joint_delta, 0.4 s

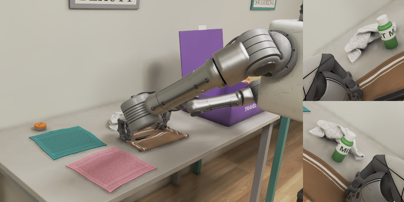R joints 38 27 -62 83 8 -57 73, 699 -95 17, 8 8 -99, 100 -1 8, 0, tips 18 48 135, 26 59 137, 7 55 136, -11 51 132. L joints 45 35 -75 83 12 -51 84, 708 122 17, 9 -8 -99, -100 1 -9, 0, tips 18 -46 135, 26 -56 136, 6 -53 135, -11 -52 131. Torso joints 827. Base. Camera -357 1099 667, 66 -69 -31, -71 -71 7

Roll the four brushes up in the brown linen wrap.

R499499499495498504501500t504529488i496481492m499490496r500500500 L498498499496497503501500t503471487i495518493m499508496r500500500 B500500500
